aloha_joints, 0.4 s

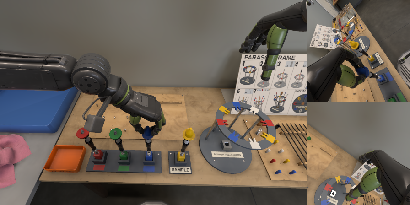R joints 107 63 -69 120 -96 98 -125, 422 -253 412, 0 0 -100, 100 0 0, 96, tips 15 -12 123, 21 106 124, 4 106 125, -13 107 122, -28 104 102. L joints 105 40 -101 126 101 -45 -6, 326 17 241, 1 0 -100, -2 100 0, 17, tips 16 -30 124, 24 -62 126, 7 -63 125, -10 -41 57, -22 -41 52. Torso joints 421. Base. Head 0 49. Camera 100 -1 621, 66 0 -75, 0 -100 0
[1.831, 0.701, -1.770, 2.203, 1.768, -0.791, -0.102, 0.18, 0.016, -0.030, 0.124, 0.024, -0.062, 0.126, 0.007, -0.063, 0.125, -0.010, -0.041, 0.057, -0.022, -0.041, 0.052, 1.875, 1.097, -1.199, 2.088, -1.673, 1.703, -2.185, 1.00, 0.015, -0.012, 0.123, 0.021, 0.106, 0.124, 0.004, 0.106, 0.125, -0.013, 0.107, 0.122, -0.028, 0.104, 0.102, 0.421, 0.000, 0.000, 0.000, -0.001, 0.850]

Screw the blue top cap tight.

[1.592, 0.542, -1.524, 1.895, 2.143, -1.257, -1.025, 0.03, 0.016, -0.045, 0.120, 0.022, -0.054, 0.123, 0.006, -0.058, 0.123, -0.010, -0.042, 0.057, -0.021, -0.042, 0.051, 1.874, 1.100, -1.200, 2.091, -1.673, 1.701, -2.184, 1.00, 0.015, -0.012, 0.123, 0.021, 0.106, 0.124, 0.004, 0.106, 0.125, -0.013, 0.107, 0.122, -0.028, 0.104, 0.102, 0.421, 0.000, 0.000, 0.000, -0.002, 0.849]
